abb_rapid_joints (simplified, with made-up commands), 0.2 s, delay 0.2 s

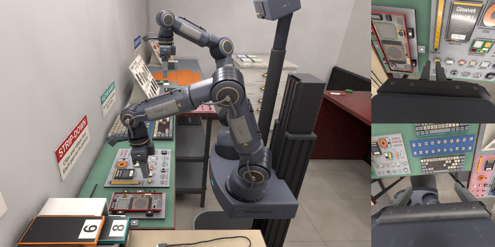R joints -12 11 16 62 -23 114 20, 395 -206 325, 0 0 -100, 0 -100 0, 110. L joints -18 27 -11 91 -17 75 14, 451 199 57, -15 5 -99, -1 -100 -5, 13. Torso joints 372. Base. Camera 355 907 604, -5 -90 -44, -100 4 3
T_ROB_R: MoveAbsJ [-12.0,11.5,15.9,62.5,-22.9,114.4,19.8], v10, fine, tool0;
T_ROB_R: g_MoveTo 110.0;
T_ROB_L: MoveAbsJ [-17.6,26.8,-10.8,90.7,-16.8,75.4,14.4], v10, fine, tool0;
T_ROB_L: g_MoveTo 13.2;
Set_torso [372.4];
Set_base [0.0,0.0,0.0];

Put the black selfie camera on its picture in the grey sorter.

T_ROB_L: MoveAbsJ [-10.4,30.4,-13.1,80.7,-19.8,72.4,5.4], v300, fine, tool0;
Set_base [-0.1,0.1,0.0];
